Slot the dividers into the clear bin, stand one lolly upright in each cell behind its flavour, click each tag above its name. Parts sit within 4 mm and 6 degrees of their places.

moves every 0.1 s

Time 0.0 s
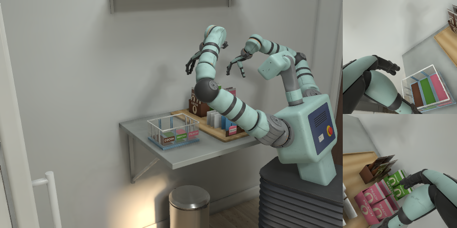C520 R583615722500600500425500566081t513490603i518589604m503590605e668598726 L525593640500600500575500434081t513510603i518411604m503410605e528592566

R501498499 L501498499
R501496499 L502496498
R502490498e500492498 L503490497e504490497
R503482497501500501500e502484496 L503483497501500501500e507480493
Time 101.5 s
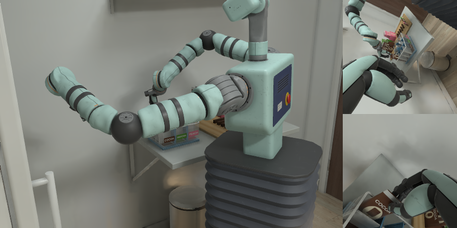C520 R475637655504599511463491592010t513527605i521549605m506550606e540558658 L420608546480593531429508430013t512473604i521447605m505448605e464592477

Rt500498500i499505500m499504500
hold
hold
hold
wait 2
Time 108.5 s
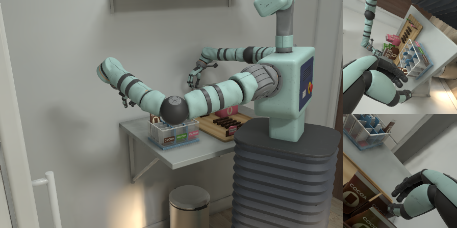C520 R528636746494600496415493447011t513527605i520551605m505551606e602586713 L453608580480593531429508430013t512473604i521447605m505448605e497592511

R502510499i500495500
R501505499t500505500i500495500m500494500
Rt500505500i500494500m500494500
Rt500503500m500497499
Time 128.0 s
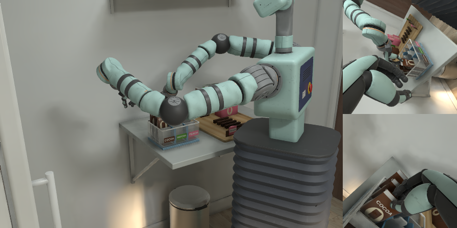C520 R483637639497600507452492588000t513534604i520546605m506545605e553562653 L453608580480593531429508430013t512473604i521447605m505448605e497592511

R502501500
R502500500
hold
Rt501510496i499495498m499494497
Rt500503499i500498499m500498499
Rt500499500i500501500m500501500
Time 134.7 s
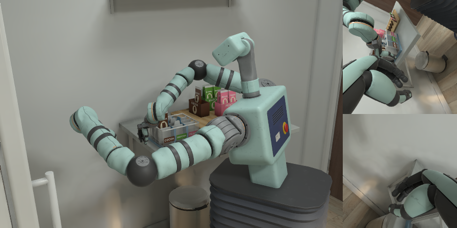C520 R463661613497600507452492587013t512527604i520552605m506552605e526587636 L432643554481593530429508430013t512473604i521447605m505448605e473626480

R507475509500503500500 L504504497
R510465515500505501500 L505506495
R513460520500507500500 L505507495
R515458525500508500500 L505508495
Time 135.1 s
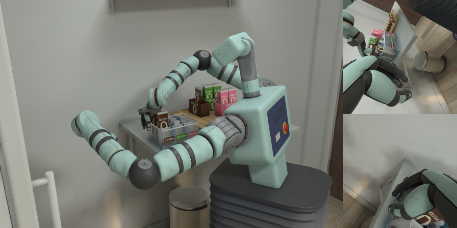C520 R467645620497600507460492591013t512527604i520552605m506552605e531577640 L434646552480593531429508430013t512473604i521447605m505448605e474628477

R517459529500509500500 L504508495
R519462532500511499500 L504507496
R521467535500512499500 L505507496
R523473538500513500500 L505507495
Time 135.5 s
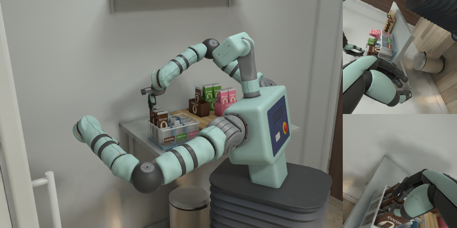C520 R475630635498600507475492597013t512527604i520552605m506552605e541566647 L435650550481593531429508430013t512473604i521447605m505448605e476629475

R525482542500514500500 L504507495
R526490545501515499500 L504507495
R527495546501515499500e518498521 L505507496
R527498546500515500500 L505507496
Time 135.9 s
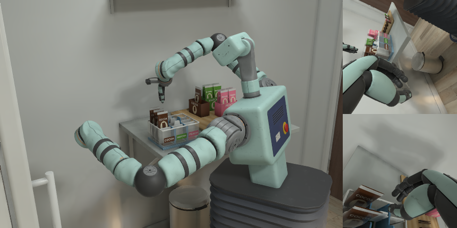C520 R485626655500600508497492600013t512527604i520552605m506552605e551562656 L437654548481593531429508430013t512473604i521447605m505448605e478631473

R527500546500515500500 L504507495
R527500545500515499500 L504507495
R527499545501515500500 L505507495
R527499546501515500500 L505507495
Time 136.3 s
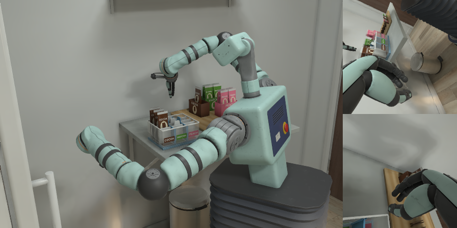C520 R496626675501600508520492598013t512527604i520552605m506552605e560561665 L438658545480593531429508430013t512473604i521447605m505448605e481633471

R527499545500515500500 L504507495
R526499545500515500500e514508517 L504507495
R526499545501515500500 L504506495
R527499545501515500500 L505507496
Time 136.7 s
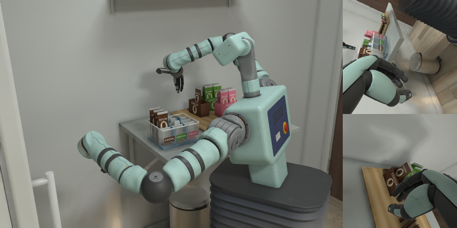C520 R505626693502600507539493592013t512527604i520552605m506552605e567563672 L439661543480593531429508430013t512473604i521447605m505448605e483634469

R527499545500515499500 L505507495
R527499545500515500500 L504507495
R527499545501514500500 L504507495
R527499545501514500500 L505506495
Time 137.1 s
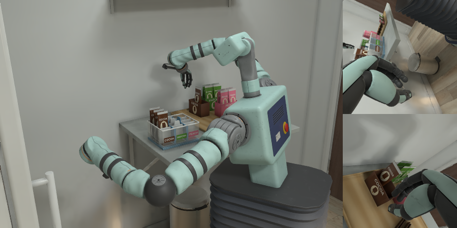C520 R517626716504600506561493579013t512527604i520552605m506552605e572567678 L441665541480593531429508430013t512473604i521447605m505448605e485636467

R527499545500515500500 L505507495
R526499544500515500500e497517511 L504507495
R525500543501514500500e499524514 L504507495
R524501541501513500500 L504507495
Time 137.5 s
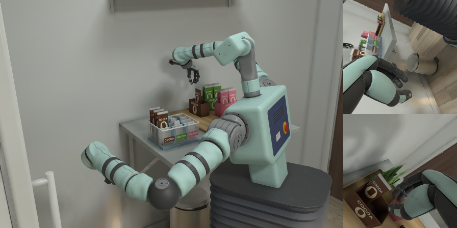C520 R528627736505600504577493563013t512527604i520552605m506552605e573574683 L442669539480593530429508430013t512473604i521447605m505448605e488638466

R522506536501511500500 L504507495
R518511529501509500500e490524509 L504506495
R513515521501507500500e490525509 L504505496
R510516515501505500500 L503503497
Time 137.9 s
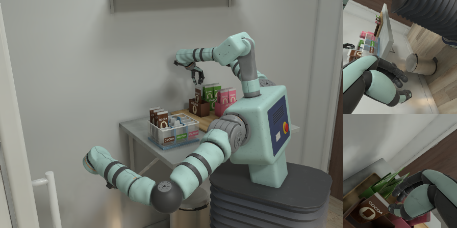C520 R534632749506600503585493552013t512527604i520552605m506552605e570584687 L444672537480593531429508430013t512473604i521447605m505448605e490640464

R506509507
R502502501
hold
R501498499500500500500
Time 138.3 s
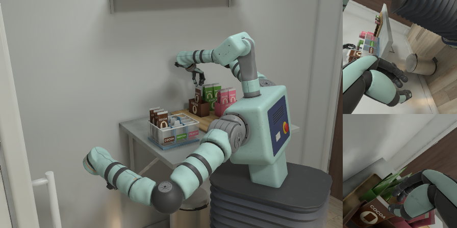C520 R535634750506600504586493551013t512527604i520552605m506552605e569586687 L444673537481593530429508430013t512473604i521447605m505448605e490640464

hold
R501499499 L501499500
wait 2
R501498498
L500499499
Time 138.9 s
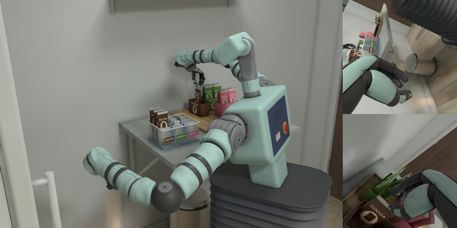C520 R535634750506600504586493551013t512527604i520552605m506552605e569586687 L444673537481593530429508430013t512473604i521447605m505448605e490640464

R501499498
hold
hold
R501504500
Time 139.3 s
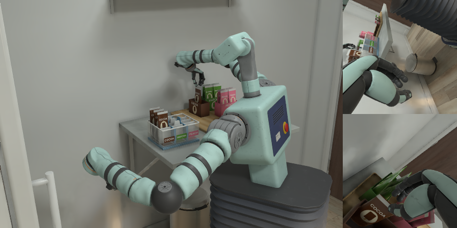C520 R535634750506600504586493551013t512527604i520552605m506552605e569586687 L443673537481593530429508430013t512473604i521447605m505448605e490640464

R501509500t501502500i500498500m500497500
R501511499t501504500i500495500m500495500
R501510499
R501505500t500504500i500495500m500495500
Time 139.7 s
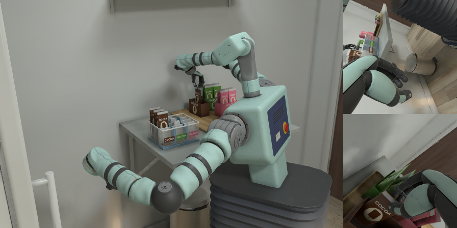C520 R534639750506600504586493551007t513530604i520549605m506548605e569588688 L443673537481593530429508430013t512473604i521447605m505448605e490640464

Rt500504500i500495500m500495500
Ri500495500m500495500
Rt500501500i500498500m500499500
Rt501506498i499498499m499498498
